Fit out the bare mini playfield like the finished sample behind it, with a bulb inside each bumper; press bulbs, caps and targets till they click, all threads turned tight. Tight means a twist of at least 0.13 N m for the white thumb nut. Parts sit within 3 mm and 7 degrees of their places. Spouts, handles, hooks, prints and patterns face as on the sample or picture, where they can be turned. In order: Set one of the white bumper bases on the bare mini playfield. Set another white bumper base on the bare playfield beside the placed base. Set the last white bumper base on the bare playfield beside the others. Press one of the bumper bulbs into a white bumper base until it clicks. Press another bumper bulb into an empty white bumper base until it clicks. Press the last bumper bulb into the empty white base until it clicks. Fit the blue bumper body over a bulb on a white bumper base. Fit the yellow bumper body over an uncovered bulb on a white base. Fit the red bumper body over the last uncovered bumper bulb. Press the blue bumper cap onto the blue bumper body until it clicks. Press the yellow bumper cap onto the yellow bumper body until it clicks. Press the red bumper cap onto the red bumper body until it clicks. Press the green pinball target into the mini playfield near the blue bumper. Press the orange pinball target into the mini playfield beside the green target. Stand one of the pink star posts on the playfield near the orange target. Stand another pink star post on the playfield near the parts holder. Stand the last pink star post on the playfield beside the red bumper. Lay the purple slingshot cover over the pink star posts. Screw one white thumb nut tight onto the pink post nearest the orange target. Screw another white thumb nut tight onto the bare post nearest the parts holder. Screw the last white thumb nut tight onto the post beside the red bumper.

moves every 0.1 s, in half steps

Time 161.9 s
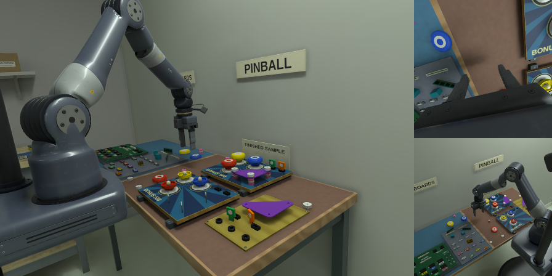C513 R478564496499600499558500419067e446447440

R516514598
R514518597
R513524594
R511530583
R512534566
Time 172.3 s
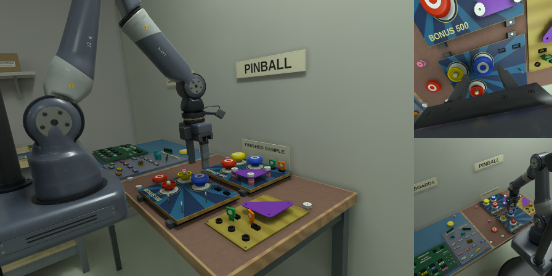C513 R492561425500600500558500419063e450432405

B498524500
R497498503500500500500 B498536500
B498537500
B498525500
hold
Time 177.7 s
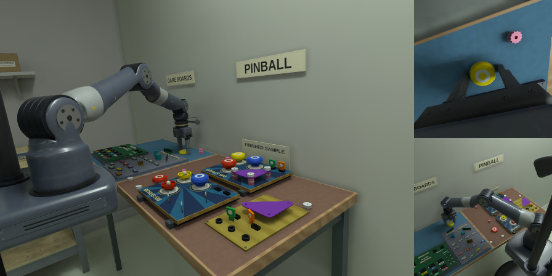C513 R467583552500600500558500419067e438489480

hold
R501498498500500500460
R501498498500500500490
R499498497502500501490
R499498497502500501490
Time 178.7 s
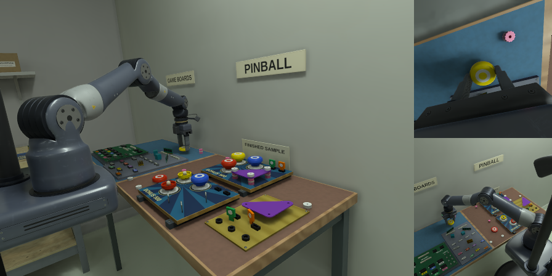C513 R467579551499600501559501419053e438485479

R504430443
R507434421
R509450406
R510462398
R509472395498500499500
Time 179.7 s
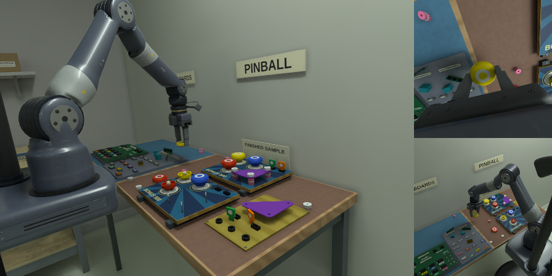C513 R472561501500600501558501419053e438445448

R509498394
R509502394
R509504394
R510506392
R509508394
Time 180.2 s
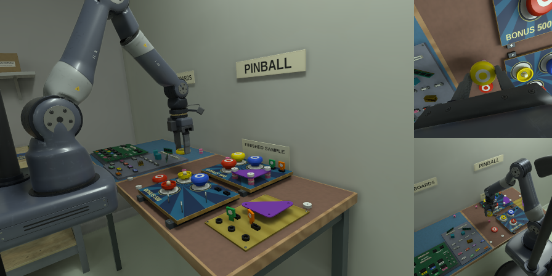C513 R475562470500600501558501419053e439437434

R509510395
R510512398
R509514404
R506514418
R505514441
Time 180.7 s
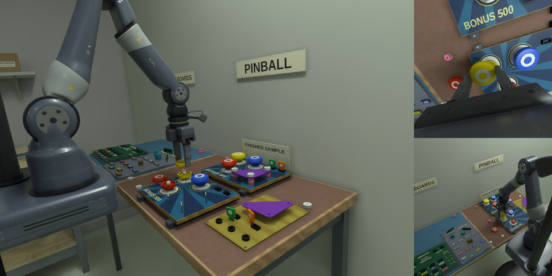C513 R478566445500600501558501419053e441434422

R503512462
R501508481
hold
hold
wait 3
R499500502
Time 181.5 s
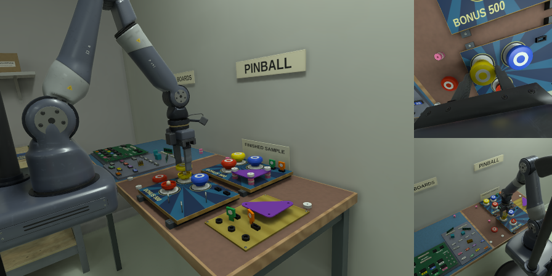C513 R478567441500600500558500419053e443434421

hold
R500500500
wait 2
R501508498
R501516498
R500516500
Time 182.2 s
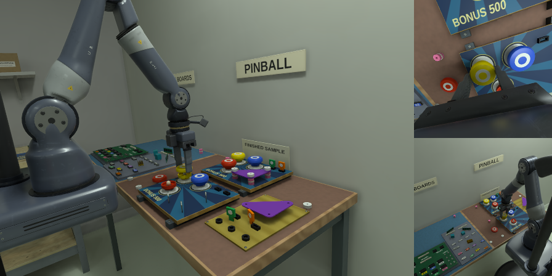C513 R478569442500600500558500419053e445435422

R498514499
R498512499
R501508498
hold
hold
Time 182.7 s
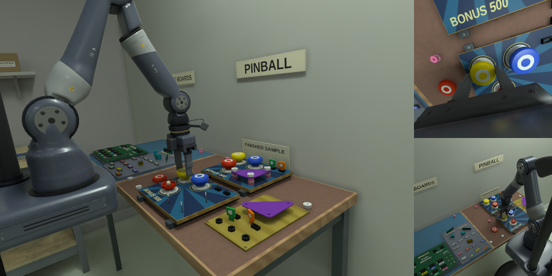C513 R478572442500600500558500419053e447437423

hold
R498508499
R498516499
R498522499
R498526499
R498528499
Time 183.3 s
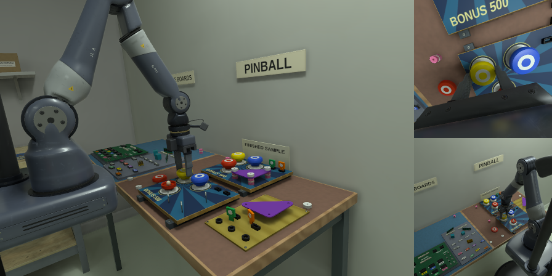C513 R478572442500600500558500419053e447437424

R498530499
R498532499
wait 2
R498516499
R498502499
R498500499
R499500497502500501510
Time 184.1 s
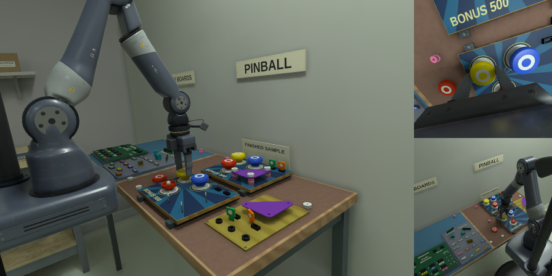C513 R478572442500600500558500419053e447437423

R499500497500500500509
hold
hold
hold
hold
R497482501
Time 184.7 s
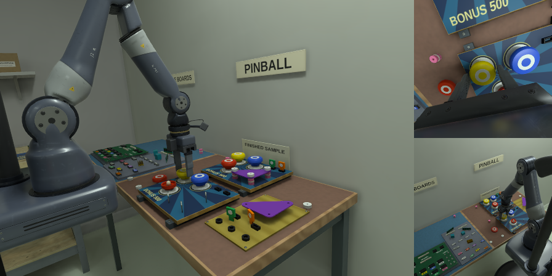C513 R478572442500600500558500419062e447437423

R494464504500500500505
R482454512
R469458524
R450478538
R437500548
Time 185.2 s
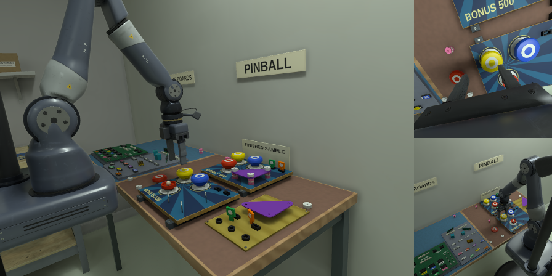C513 R471563447500600500558500419067e436432421

R430522553
R430536553
R440542546
R452540537
R469534524
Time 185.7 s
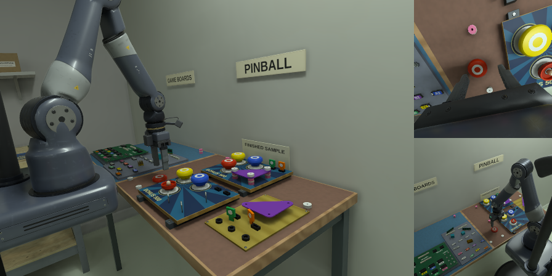C513 R455572460500600499558499419067e433435434

R482526512
R491514505
R497504501
hold
hold
R501514498
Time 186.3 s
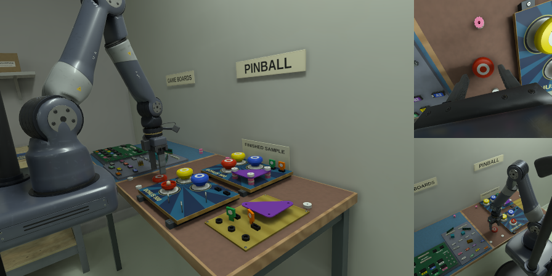C513 R452575462500600500558500419067e434437438

R501526498
R501528498
R501524498502500501500
R500520500
R498514499500500500460
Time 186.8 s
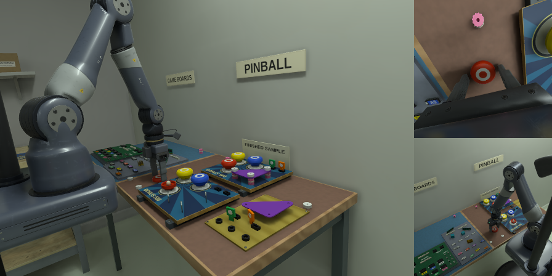C513 R452582462500600500558500419067e438442443

R498508499500500500460
R501502498500500500460
R501500498500500500460
R501500498500500500490
R500500500500502500490
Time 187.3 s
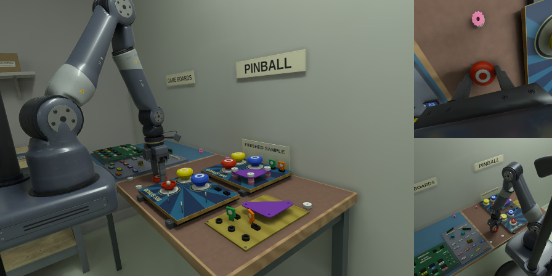C513 R452583462500600500558500419053e439443444

R501500498500502500490
hold
hold
hold
R500478496
R503454488
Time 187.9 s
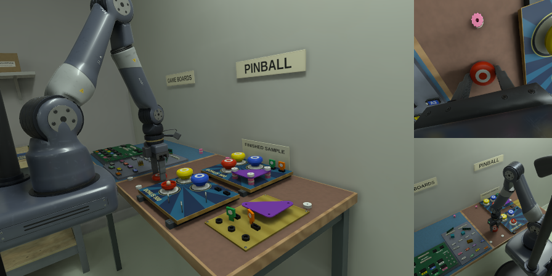C513 R452580462500600500558500418053e438442443

R511436468
R521426444
R530434423
R535448411
R539468401
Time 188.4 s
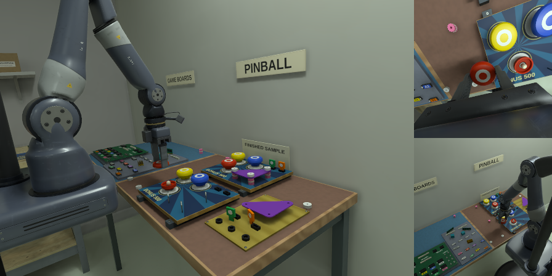C513 R460564444500600501558501418053e431430422

R538482397
R535500404
R532514418
R523526445
R513528469
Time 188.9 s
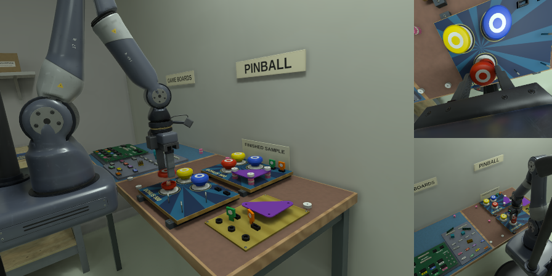C513 R468566423500600501557501418053e436429411

R505518487
hold
hold
hold
R500508500
R500516500
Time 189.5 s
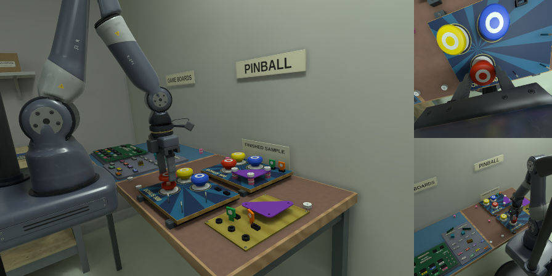C513 R468568422500600500558500418053e439431412

R500518500
R500514500
R500510500
R500506500
R498504499
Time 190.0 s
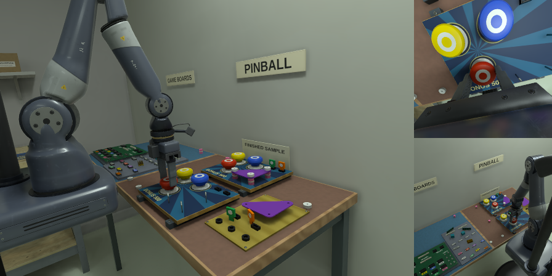C513 R468572423500600500558500418053e443433413

hold
hold
R498510499
R499516497
R499520497
R499526497
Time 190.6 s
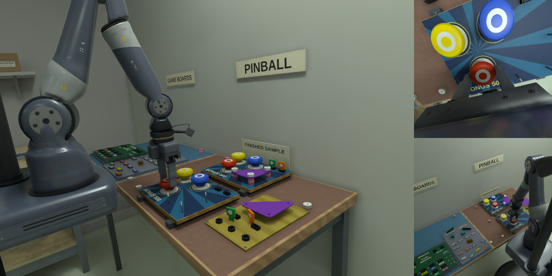C513 R468572423500600500558500418053e444433413

R498530499
R498532499
hold
hold
R499516497
R499502497
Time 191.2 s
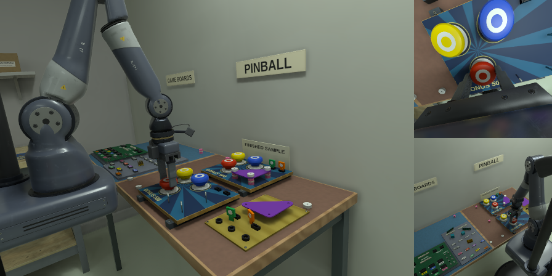C513 R468572423500600500558500418053e444433413

R499500497
R498500499500500500510
R500500500500500500509
hold
hold
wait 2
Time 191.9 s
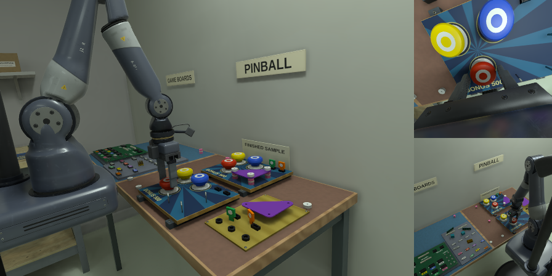C513 R468572422500600500558500418062e444433413

R498488499
R501478498500502500460
R506474492500512500460
R515476485500524500460
R528480475500532500467
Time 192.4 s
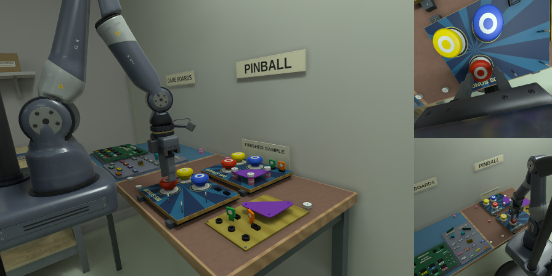C513 R469567421500600500550500413041e439430410

R539484464500536500500
R546486456500536500500
R552488452500536500500
R553490451500536500500
R553492451500536500500
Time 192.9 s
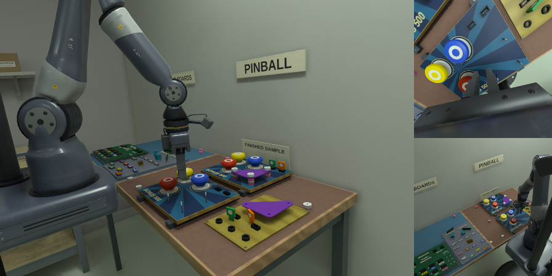C513 R482563410500600501518501402017e441431404

R554494449498538499500
R553496451498538499500
R553498451500538500500
R553498451500538500500
R553502451498538499500
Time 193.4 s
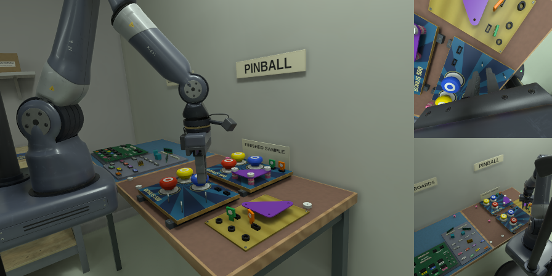C513 R497562396500600501483501402017e449434397

R553504451498538499500
R550506453500538500500
R545510458500536500500
R538516466500534500500
R528518475498534499500
